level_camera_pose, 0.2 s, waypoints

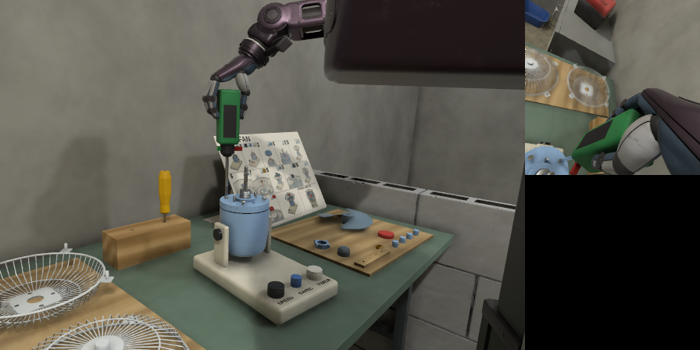R -68 22 722, 1 100 2, -95 1 -30, 36, tips 12 13 105, 17 62 105, 3 62 105, -10 62 102, -24 58 92. Base. Camera 363, 1 20 98, 100 -4 0
R483505430501600502405501470036t500500500i500500500m500500500r500500500l500500500 B500500500

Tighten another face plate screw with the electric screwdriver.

R483507431501600502404501471021t503535488i499481495m500490497r500495499
